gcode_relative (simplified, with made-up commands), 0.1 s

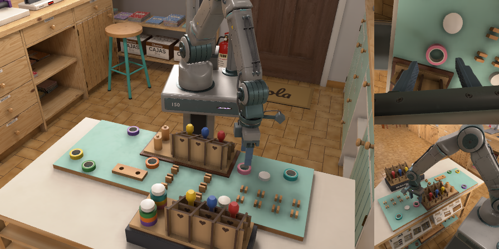R 507 219 884, 0 0 -100, 99 15 0, 63. Base. Camera 1424 162 1592, -83 -12 -55, -14 99 0

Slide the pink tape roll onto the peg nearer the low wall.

G91 G1 X0.5 Y-0.2 Z-11.8
